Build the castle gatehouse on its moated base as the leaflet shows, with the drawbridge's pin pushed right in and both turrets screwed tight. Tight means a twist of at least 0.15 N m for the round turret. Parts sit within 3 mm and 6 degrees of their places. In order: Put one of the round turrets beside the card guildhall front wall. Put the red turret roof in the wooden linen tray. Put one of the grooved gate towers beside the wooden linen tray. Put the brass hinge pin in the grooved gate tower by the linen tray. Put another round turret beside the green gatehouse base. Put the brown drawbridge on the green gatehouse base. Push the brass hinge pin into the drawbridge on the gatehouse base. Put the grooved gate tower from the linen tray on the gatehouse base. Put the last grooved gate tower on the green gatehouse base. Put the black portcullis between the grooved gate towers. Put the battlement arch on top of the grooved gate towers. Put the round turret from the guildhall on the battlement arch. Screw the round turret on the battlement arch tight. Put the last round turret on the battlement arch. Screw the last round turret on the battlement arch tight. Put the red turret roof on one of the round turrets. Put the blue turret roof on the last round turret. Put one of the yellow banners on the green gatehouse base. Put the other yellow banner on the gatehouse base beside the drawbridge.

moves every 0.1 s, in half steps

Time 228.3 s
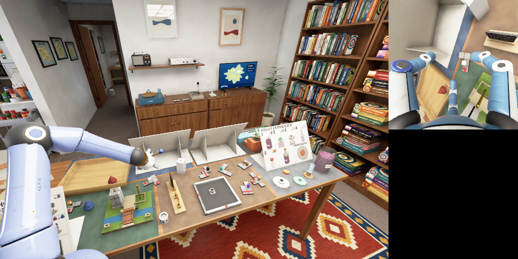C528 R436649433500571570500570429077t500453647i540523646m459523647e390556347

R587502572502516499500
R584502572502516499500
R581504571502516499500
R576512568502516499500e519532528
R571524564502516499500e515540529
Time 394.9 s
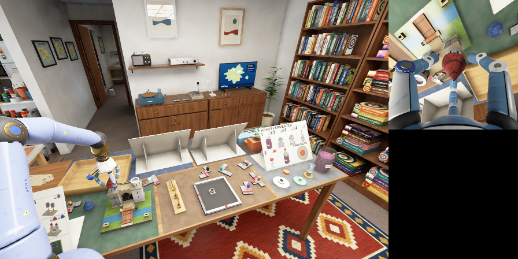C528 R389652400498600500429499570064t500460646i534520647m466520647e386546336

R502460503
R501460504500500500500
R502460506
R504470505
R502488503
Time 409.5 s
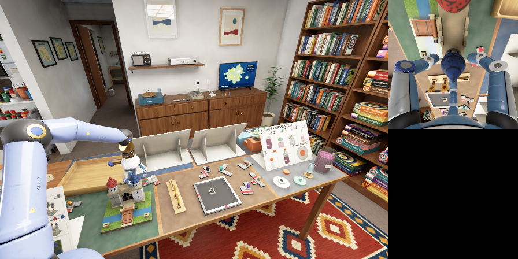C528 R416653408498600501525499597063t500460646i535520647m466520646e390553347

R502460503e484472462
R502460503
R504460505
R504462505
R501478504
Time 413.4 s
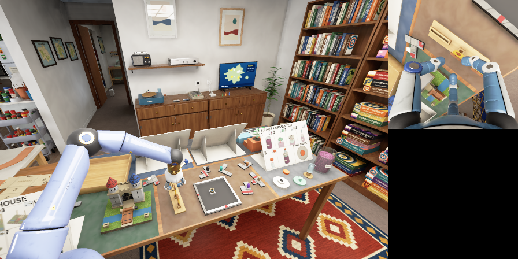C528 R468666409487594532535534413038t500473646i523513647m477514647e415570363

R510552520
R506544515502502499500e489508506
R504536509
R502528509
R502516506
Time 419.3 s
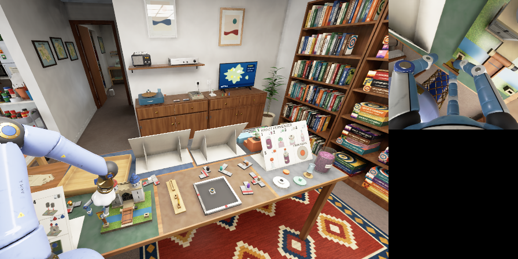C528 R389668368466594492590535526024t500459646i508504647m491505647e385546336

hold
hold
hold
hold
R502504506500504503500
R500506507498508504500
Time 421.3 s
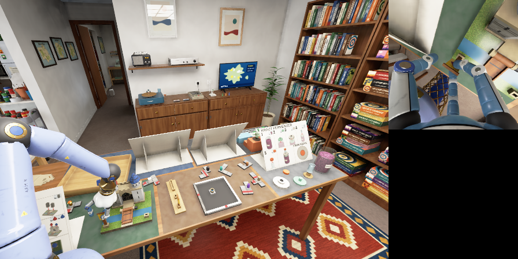C528 R390671368463593493590538523024t500459646i508504647m491505647e386548338

R501516504
hold
hold
hold
hold
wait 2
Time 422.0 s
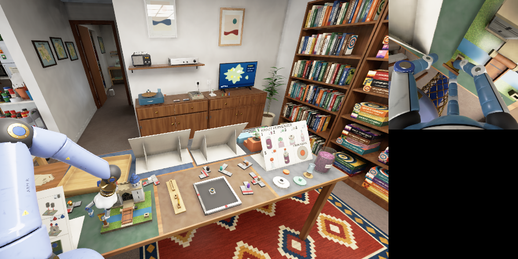C528 R389672368463593493590538523024t500459646i508504647m491505647e386549340

R501510502500502500500
R501518502
R501520502
R502518503
hold
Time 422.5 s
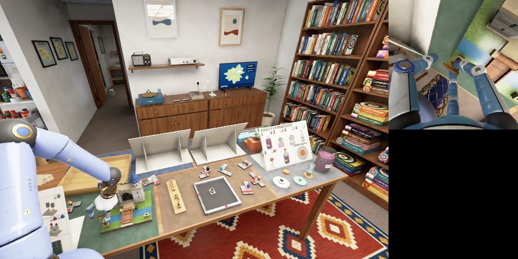C528 R389675368463593493590538522024t500459646i508504647m491505647e386551342

R501506504
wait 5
Ri495500498m505500498
Ri499500500m501500500
Rt500499500i501501500m499501500
Rt500498500i502501500m499501500
Rt500497500i502502500m498502500
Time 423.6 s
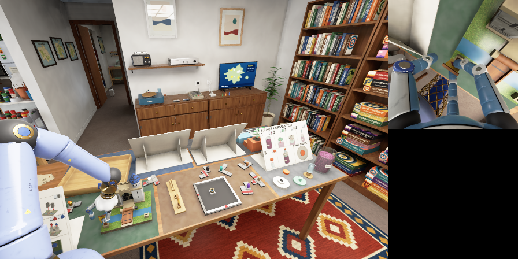C528 R389676368463593493590538522027t500457646i510504647m489505647e386551342

Rt500496500i502502500m498502500
Rt500491500i510507499m489507499
Rt500487500i519512499m481512499
Rt500490500i522514500m478514500
Rt500496500i518511500
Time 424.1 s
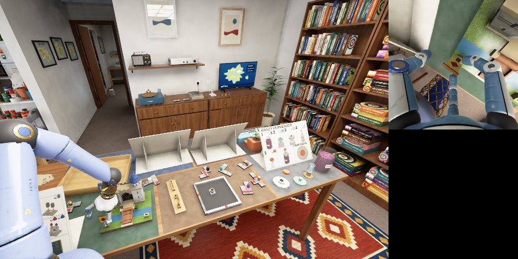C528 R389676368463593493590538522065t500444646i528516647m471517647e386551342

Rt500502500
Rt500504500m496502500
Rt500504500
Rt500504500
Rt500504500
Rt500505500
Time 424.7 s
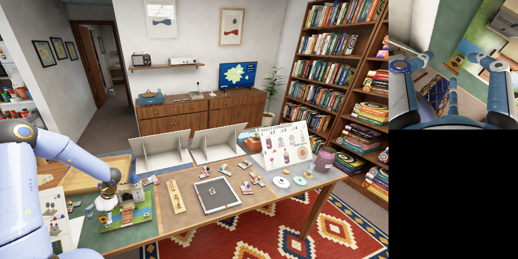C528 R389676368463593493590538522072t500450646i536520646m465520647e386551342

Rt500505500
Rt500505500
Rt500505500
Rt500505500
Rt500503500
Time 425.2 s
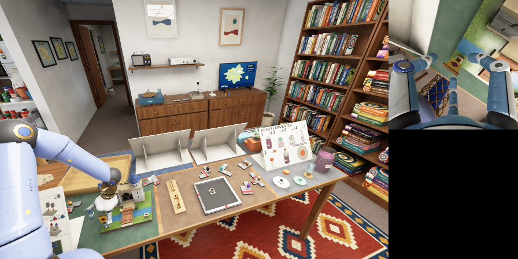C528 R389676368463593493590538522067t500457647i536520646m465520647e386551342

hold
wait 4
R501494504
R502478503
R502466503
R502462503
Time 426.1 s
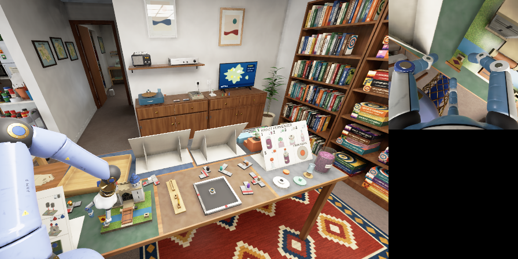C528 R389671368463593493590538522066t500459647i536520646m465520647e386548338

R501472504
R501488504
hold
hold
hold
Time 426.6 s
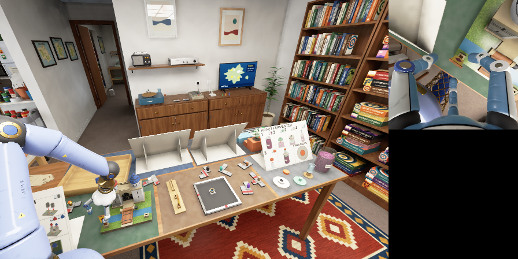C528 R389667368463593493590538522066t500459647i536520646m465520647e387545335

R519490508499510498500t500506500i495498500m505497500e497482470
R541478514499522496500t500510500i491496500
R570470523498534494500t500505500i496498500
R589472528497542492500t500505500i496498500m505497500
R597482532496546491500t500502500m503498500
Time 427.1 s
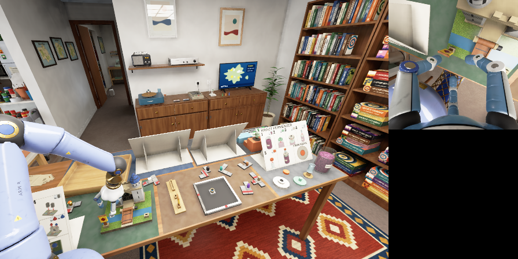C528 R402661372466594500594534501053t500466647i530517646m470517647e390543333

R597492532496548491500t500506498i493496498m508496497
R600500532497550492500t500501500i500499500m501500500e510500507
R603502533500550493500t500505499i494496499m507496498e512504513
R605504533501548494500t500499501i501501501m498501501e516506515
R607504532502548496500e520510517
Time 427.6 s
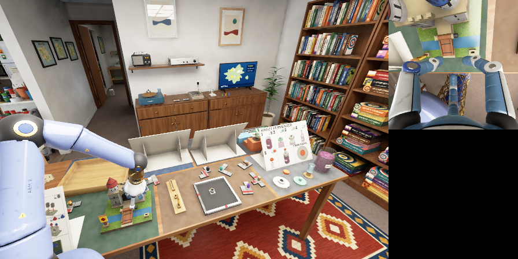C528 R428659380473596511587529459040t500471646i525514646m476514645e396548342

R608504534502550496500
R607502535503550498500
R603504533504548499500
R600506532504548499500
R603514533504550502500
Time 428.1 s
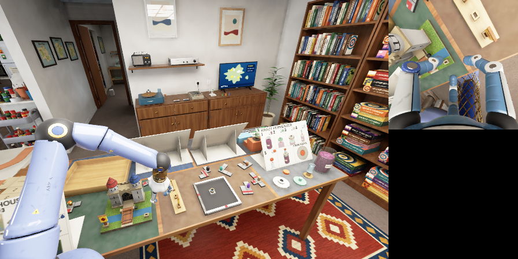C528 R455660387481595523561530426046t500469647i527516646m473516646e407556352

R601522534504548502500e537524522
R585528529506538501500e528522517
R558528521506528501500
R530518513504516499500
hold
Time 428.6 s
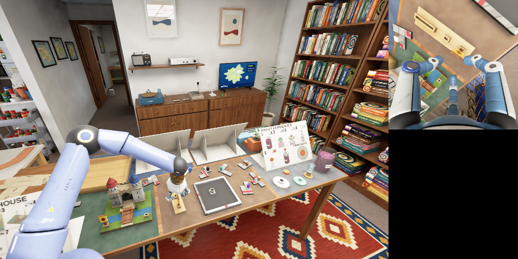C528 R473665393487594531535534413046t500469647i527516646m473516646e418565359

hold
hold
hold
hold
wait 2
R507516510
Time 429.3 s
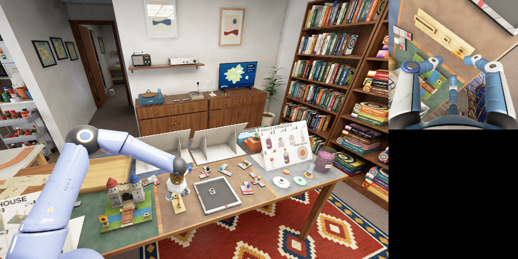C528 R473665393487594532535534413046t500469647i527516646m473516646e418565359

R512528516501502502500
R513534518
R509534516
R506534511
R504534509
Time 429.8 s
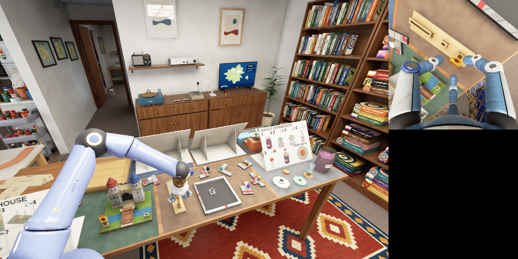C528 R475673396487594532534535413046t500469647i527516646m473516646e421570362

R503530508
R502524506
R501514504
R502508503
hold
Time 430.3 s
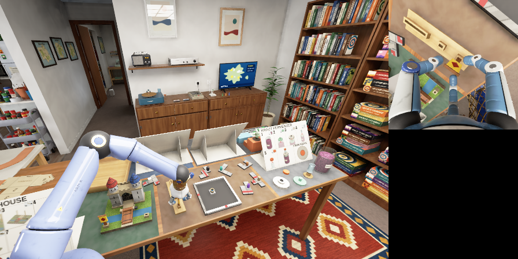C528 R475677396487594533534535413046t500469647i527516646m473516646e422572363

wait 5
Rt500491500i497498501m503498501
hold
Rt500491500i497498501m503498501
Ri497498501m504498501
Ri497498501
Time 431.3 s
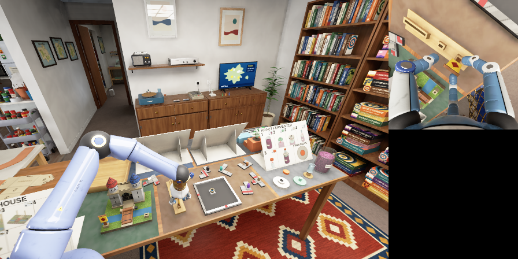C528 R475677396487594533534535413048t500460647i524514648m476514648e422572363

Ri497498501m504498501
Ri497498501m504498501
Ri496498501
Ri496498501m504498501
Ri496498500m504498500
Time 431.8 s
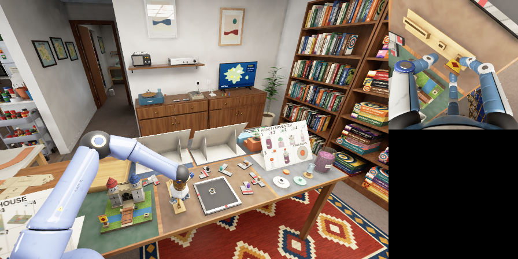C528 R475677396487594533534535413041t500459647i519511649m481511649e422572363

Ri495497499m504497500
Ri495497499m505497499
Ri495497499m505497499
Ri495497499m506497499
Ri495497498m506497498
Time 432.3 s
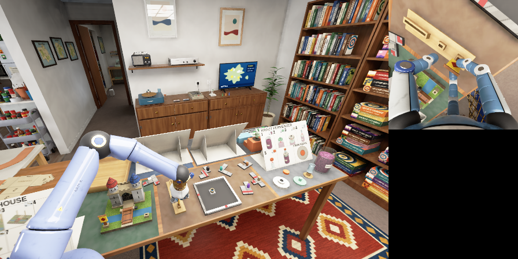C528 R475677396487594533534535413030t500459647i512507648m488507648e422572363

Ri494497498m505497498
hold
R504502505i495497499m505497498
R504492505i495497498m506497498
R502480503i494497498m506498498
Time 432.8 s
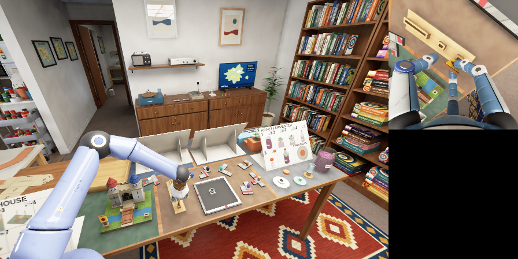C528 R475676396487594533534535413025t500459647i509504648m491504647e422572363

R502474503i492498497m507499498
R498472501500498500500i491499496m509500497e471464482
R476464495498476497500i490500496m510501496
R449454486492448493500
R440466480491432492500
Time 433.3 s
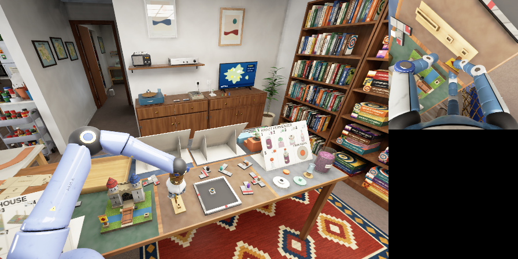C528 R470667394484595529549533419024t500459647i508504648m491504648e417565360

R443484481491426494500i498500499
R443498481492424499500i498500498
R434502479493422500500i497499498e459468476
R432504476494424502500i494499497m505499498e458470474
R430504477496424505500i494499497m503499498e462470473
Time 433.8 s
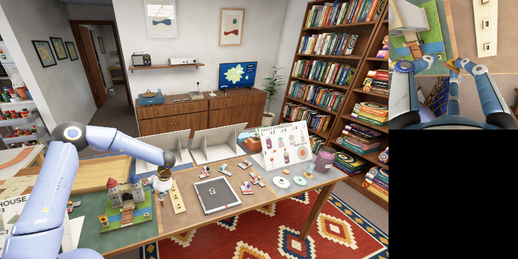C528 R452664387475596510590527467025t500459647i511505648m493505647e410560356

R430510477497424510500m502499499
R429516476498426511500
R441522482500438510500
R460526490500454510500
R482522496499474506500
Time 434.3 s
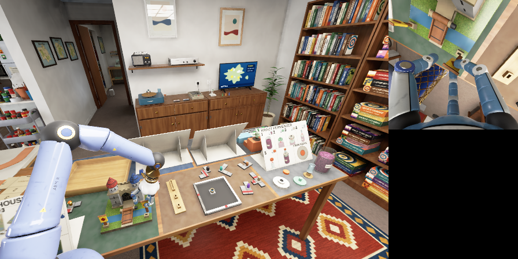C528 R436668381467594493592533521025t500459647i510504647m491505648e406558355

R496512501500490503500
hold
hold
hold
hold
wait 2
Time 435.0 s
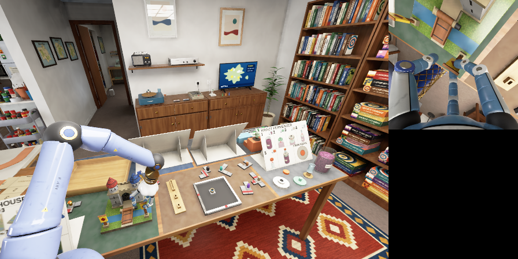C528 R435669380466594491590535526025t500459647i510504647m491505648e407559355

R503504508494504502500
R504506509490506503500
R504508509492506503500
R503508508494504502500
hold
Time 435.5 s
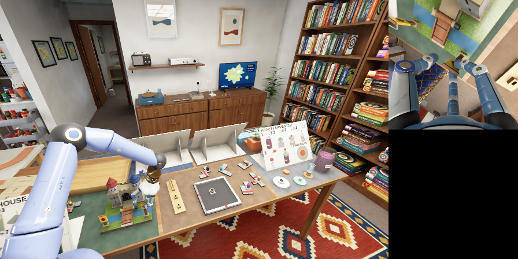C528 R435670381464593487590538520025t500459647i510504647m491505648e407562358

R504504505500502500500
R502504503
hold
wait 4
R502506506
R504508505
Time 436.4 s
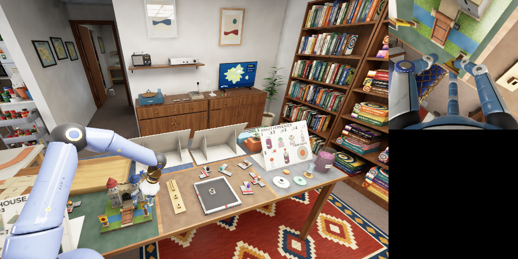C528 R435670381464593488591538519025t500459647i510504647m491505648e408562358

R504510505
R502512503
R502514503
R502514503
R502510506
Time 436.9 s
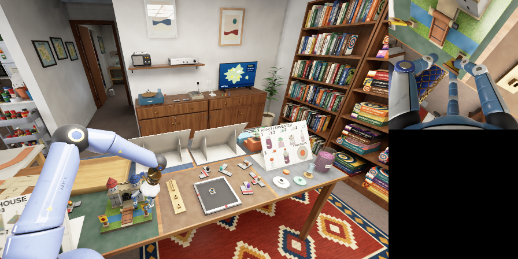C528 R435672381464593488591538519025t500459647i510504647m491505648e408563359

hold
hold
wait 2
R502504503
hold
hold
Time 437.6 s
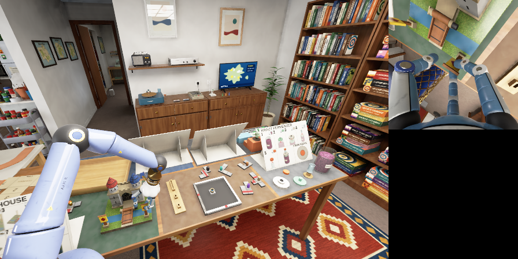C528 R435673381464593488591538519025t500459647i510504647m491505648e408564359

hold
R502508503497498500500
R501514502
R501518502499500498500
R502518503
hold
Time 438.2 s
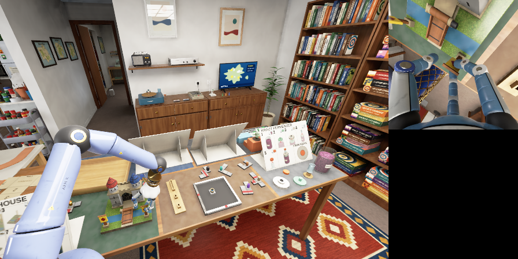C528 R435676381465593487591537519025t500459647i510504647m491505648e408565360

hold
hold
R501506504
hold
hold
R502504503
